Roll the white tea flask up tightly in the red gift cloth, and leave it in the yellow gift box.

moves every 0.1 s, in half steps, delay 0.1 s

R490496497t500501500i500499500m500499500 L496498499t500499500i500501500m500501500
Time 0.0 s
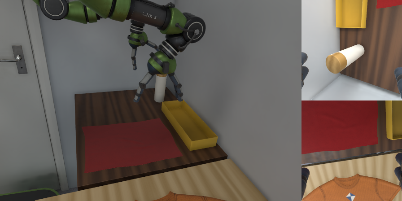C529 R512581402500600500597500525126t500425646i512574647m488574647e453494379 L501581497546588512415548478126t500575645i512426647m488426647e406524472

R492502498502494499500t500509500i500491500m500491500 L496498499504502499500t500491500i500509500m500509500
R492512500506486495500t500512500i500488500m500488500 L496498501509504497500t500488500i500512500m500512500
R491526503509474490500t500511500i500489500m500489500 L495500503519508493500t500489500i500511500m500511500
R486540504515462486500t500510499i500490499m500490499 L492500506526510491500t500489500i500511500m500511500
R482546505518448480500t500511500i500489500m500489500 L489500509534514489500t500489500i500511500m500511500
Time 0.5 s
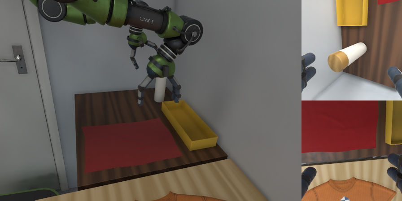C529 R512586404504600505592494538104t500439646i512560647m488560647e448504378 L501581498549585518416552486105t500562646i512440647m488440647e403526470

R479550502521438479500t500511500i500489500m500489500 L486500513541516487500t500498500i500500499m500500499
R475546501522430475500t500512500i500488500m500488500 L481502515548518487500t500490501i500507501m500507501
R470538497520426475500t500511500i500489500m500489500 L477500516550520488500t500497500i500503500m500503500
R459526492518424474500t500511500i500489500m500489500 L472500517549522489500
R450516487514422473500t500511500i500488500m500488500 L470498518548522491500t500499500
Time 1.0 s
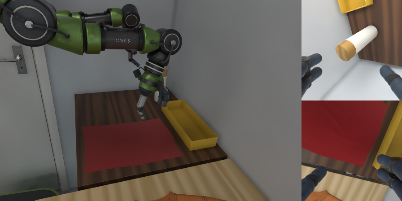C529 R507595404513596526558471576070t500456646i512543647m488543647e429526371 L497581502561570537421559517087t500552646i512448647m488448647e392535464

R441506482512422474500t500512500i500488500m500488500 L467496520548522493500t500483499i500513500m500513500
R431498480508420473500t500512500i500488500m500488500 L463494520547520495500t500501500i500500499m500500499
R420488474504420474500t500512500i500488500m500488500 L461494520547520497500t500490499i500509500m500509500
R411484470499420475500t500505499i500496499m500496499 L459492517545522497500t500508500i500495500m500495500
R402478465497422476500t500516495i500487497m500487497 L456492516544522498500t500505499
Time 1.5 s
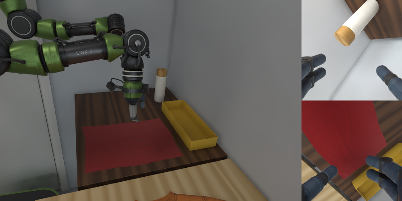C529 R491595399511591539497461592038t500472646i512527647m488527647e404542362 L490580507570553548429549550073t500545646i512455647m488455647e377542460

R394474463493422475500t500503499i500498499m500498499 L453490517544522500500
R387470460488422476500t500514496i500489498m500489498 L451490517542520500500
R381466459486422477500t500496502i500502501m500502501 L452488515541520502500
R376462455483422478500t500507498i500494499m500494499 L450488512539520503500
R372460452481422480500t500494503i500503502m500503502 L450486513539520503500
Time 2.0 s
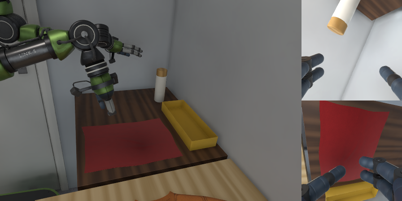C529 R466588390504593536438474574023t500480644i512520645m488520645e375548350 L480577511578538550439528574084t500551645i512450647m488450647e362546458

R370456451479424479500 L449486510536518504500
R372454454478426481500i500504501 L450486508534516504500
R381454457480432484500m500502500 L452484507530514503500
R399458462481440486500i500501500 L458484507526512504500
R421466470484454489500t500499500 L467488507520508502500
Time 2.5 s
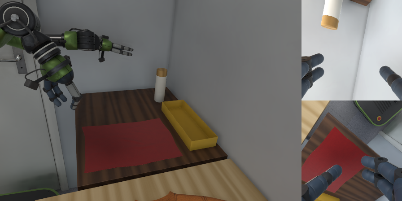C529 R439578380502598522406495533029t500477646i512523646m488522647e347543336 L469574513583529548448506585084t500552645i512450647m488450647e348548457

R444474479490468493500 L477492506514506502500
R466484488495480496500 L487496502508502500500
L494498500
R494498498
R498500499500500500500
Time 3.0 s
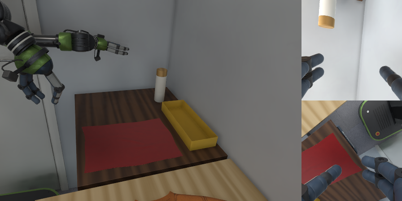C529 R432574377503598517402500518030t500476646i512523647m488523646e339540332 L466573513584526548450500587084t500552645i512450647m488450647e344548456

hold
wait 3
R496500499 L496496499
hold
R496498499
hold
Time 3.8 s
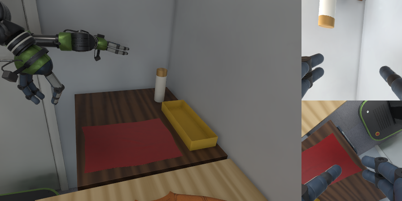C529 R432574377503598517402500518030t500476646i512523647m488523646e338540331 L466573513584526548450500587084t500552645i512450647m488450647e344548456

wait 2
B501499500
B507494502
R498500499 B518486504
B530476506
B539469508
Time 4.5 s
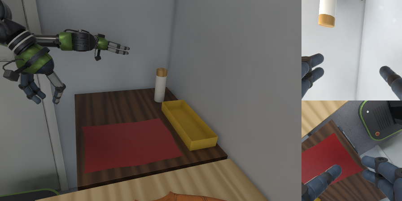C529 R436574376503599517401500517030t500476646i512523647m488523646e347540328 L469572512583526549449501586084t500552645i512450647m488450647e351548453

B544465509
B546463509
B544465509
B538470508
B529477506
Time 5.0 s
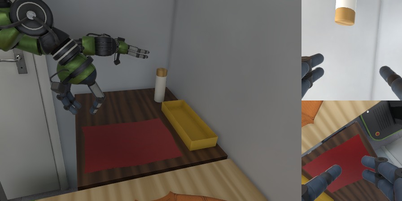C529 R467575366501598517401499514030t500476646i512523647m488523646e376540316 L496573504581526552447500585084t500552645i512450647m488450647e377548441

B518485504
hold
hold
hold
hold
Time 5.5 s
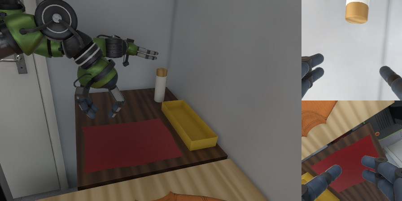C529 R473574364502598517401500513030t500476646i512523647m488523646e382539314 L501572502581526552446500584084t500552645i512450647m488450647e381548439

hold
hold
hold
hold
hold
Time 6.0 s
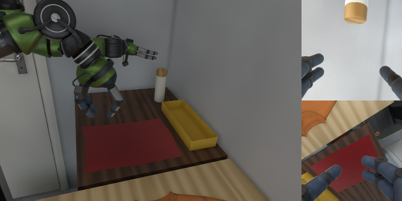C529 R474575364502598517401499513030t500476646i512523647m488523646e382540314 L501573502581526552446500584084t500552645i512450647m488450647e382548439

hold
hold
hold
hold
R500508500e500508500 L500506500e500508500
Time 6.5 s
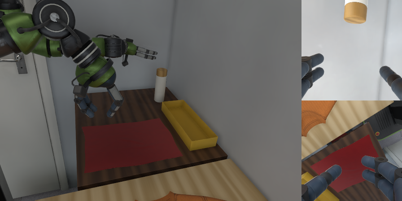C529 R473574364502598517401500513030t500476646i512523647m488523646e382540314 L501573502581526552446500584084t500552645i512450647m488450647e382548439

R498518499e500520500 L498518499e500520500
R496532499e500534500 L496532499e500534500
R496544499e498544499 L496544499e500544500
R498556499e498548499 L498556499e500550500
R498562499e498550499 L498560499e502550501
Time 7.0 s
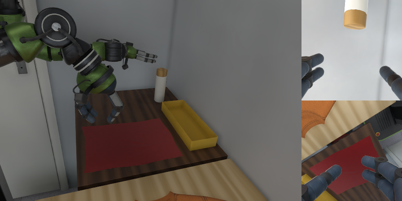C529 R473581364502598517401500513030t500476646i512523647m488523646e382547314 L501579502581526552446500584084t500552645i512450647m488450647e382555439

R498558499e498550499 L500556500e502550501
R498552499e500550500 L498550499e500550500
R498548499e500550500 L498548499e500550500
R498548499e500550500 L498550499e500550500
R498550499e500550500 L498552499e500550500
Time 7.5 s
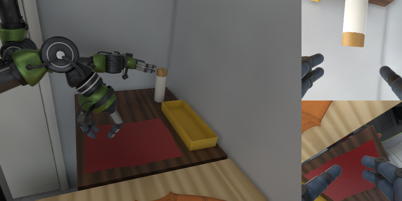C529 R473594364502598517401500513030t500476646i512523647m488523646e382558314 L501591502581526552446500584084t500552645i512450647m488450647e382566439

R498548499e500550500 L498548499e500550500
R498548499e500550500 L498546499e500550500
R498548499e500550500 L498546499e500550500
R498548499e500550500 L498548499e500550500
R498548499e500550500 L498548499e500550500
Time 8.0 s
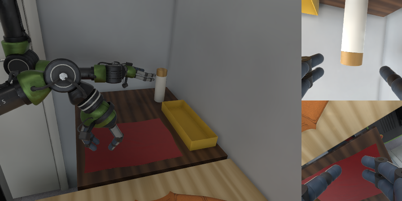C529 R473605364502598517401500513030t500476646i512523647m488523646e382569314 L501603502581526552446500584084t500552645i512450647m488450647e382578439

R498548499e500550500 L498548499e500550500
R498548499e500550500 L498548499e500550500
R498548499e500550500 L498548499e500550500
R498544499e502550501 L498544499e500550500
R498536499e504552501 L498536499e498550499
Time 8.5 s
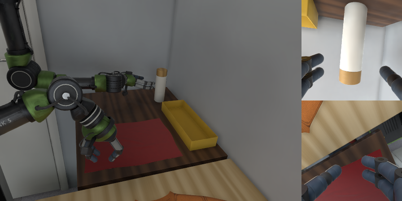C529 R473616364502598517401500513030t500476646i512523647m488523646e382580314 L501614502581526552446500584084t500552645i512450647m488450647e382589439

R500522500e504538501 L498522499e498536499
hold
hold
hold
hold
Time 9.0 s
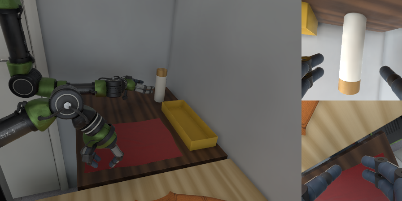C529 R473620364502598517401500513030t500476646i512523647m488523646e382585314 L501618502581526552446500584084t500552645i512450647m488450647e382593439

hold
L515500512
L530502523t500498501i500502500m500502500
R498500499 L544506532t500494500i500503500m500503500
L548512534t500498500i500502500m500502500
L550514532t500494500i500504500m500504500
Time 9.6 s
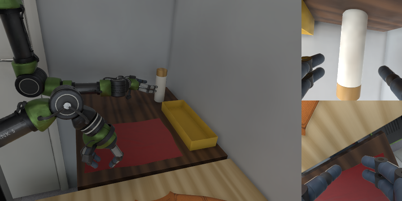C529 R473620364502598517401500513030t500476646i512523647m488523646e382585314 L508619507581526552446500584079t500548646i512452647m488452647e389593441

L548514532t500497500i500503500m500503500
L541512527t500496500i500502500m500502500
L534510523t500490499i500507499m500507499
L528508518t500498500i500502500m500502500
L524508517t500502500i500501500m500501500
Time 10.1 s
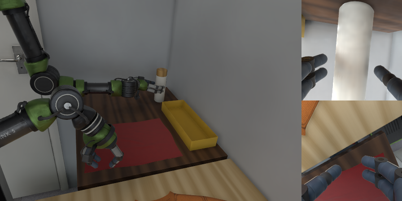C529 R473620364502598517401500513030t500476646i512523647m488523646e382585314 L517622513581526552446500584065t500540645i512458646m488458646e400592445

L515504512
hold
hold
Lt500496500i500504500m500504500
Lt500488500i500512500m500512500
Lt500488500
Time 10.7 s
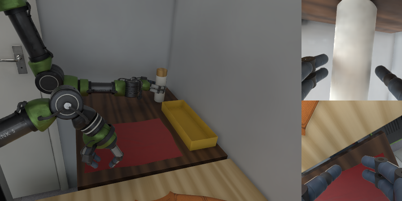C529 R473620364502598517401500513030t500476646i512523647m488523646e382585314 L519622515581526552446500584067t500543645i512458647m488458647e403591445

Lt500488500i500512500m500512500
Lt500497499i500502499m500502499
Lt500490498i500507499m500507499
Lt500483495i500512497m500512497
Lt500483496i500513497
Lt500482496i500516497m500515497
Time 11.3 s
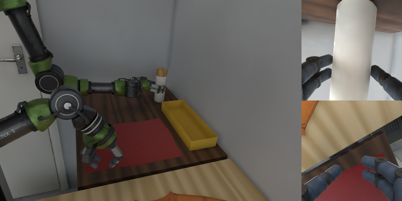C529 R473620364502598517401500513030t500476646i512523647m488523646e382585314 L519622515581526552446500584053t500535645i512464647m488465647e403591445

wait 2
L499476497
L496456494501500503500
L491440478503504510500
L481444457503510522500
L473456431503518535500
